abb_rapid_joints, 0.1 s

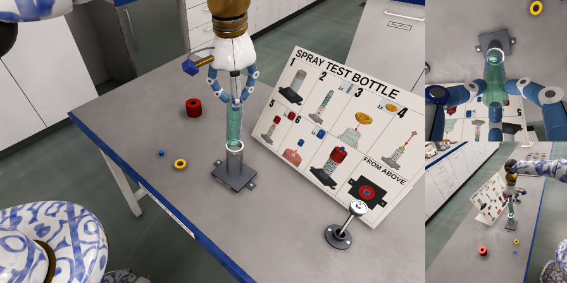R joints -4 28 1 68 0 79 -60, 596 42 267, 8 1 -100, 43 90 4, 26, tips 0 -22 146, 17 10 145, -20 10 146. Torso joints 498. Base. Camera 346 -340 593, 32 63 -71, 87 -49 -4
MoveAbsJ [-4.0,28.2,0.6,68.1,-0.3,79.1,-59.7], vmax, fine, tool0;
g_MoveTo 26.5;
Set_thumb [0.0,-21.7,145.5];
Set_index [17.1,9.9,145.3];
Set_middle [-19.7,10.2,145.6];
Set_torso [497.6];
Set_base [0.0,0.0,0.0];

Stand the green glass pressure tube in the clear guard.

MoveAbsJ [-2.4,26.0,1.2,73.2,1.8,73.5,-61.2], vmax, fine, tool0;
g_MoveTo 11.5;
Set_thumb [0.0,-11.7,140.8];
Set_index [6.0,3.4,139.4];
Set_middle [-5.0,3.4,138.7];
